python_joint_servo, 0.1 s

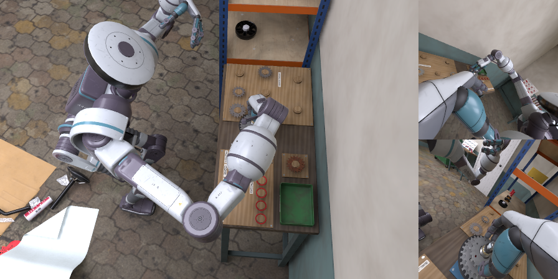R joints 129 36 -82 105 117 -69 -39, 639 36 953, 0 0 -100, -28 96 0, 63, tips 22 15 153, 34 97 154, 9 100 155. L joints 35 54 59 141 141 -87 73, 296 269 1151, -40 -86 -32, -92 35 20, 119, tips 21 14 152, 30 -130 154, 6 -130 154. Torso joints 275. Base. Camera 605 -826 2341, -9 47 -88, 99 14 -2
right.servo_j([2.259, 0.631, -1.438, 1.837, 2.050, -1.205, -0.680])
right.gripper.move(0.063)
right.move_thumb(0.022, 0.015, 0.153)
right.move_index(0.034, 0.097, 0.154)
right.move_middle(0.009, 0.100, 0.155)
left.servo_j([0.607, 0.950, 1.036, 2.468, 2.464, -1.526, 1.280])
left.gripper.move(0.119)
left.move_thumb(0.021, 0.014, 0.152)
left.move_index(0.030, -0.130, 0.154)
left.move_middle(0.006, -0.130, 0.154)
torso.move(0.275)
base.move(0.000, 0.000, 0.000)

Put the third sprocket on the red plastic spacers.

right.servo_j([2.262, 0.639, -1.443, 1.852, 2.033, -1.185, -0.641])
right.gripper.move(0.048)
right.move_thumb(0.022, 0.034, 0.151)
right.move_index(0.033, 0.091, 0.154)
right.move_middle(0.009, 0.089, 0.153)
left.move_thumb(0.021, 0.013, 0.152)
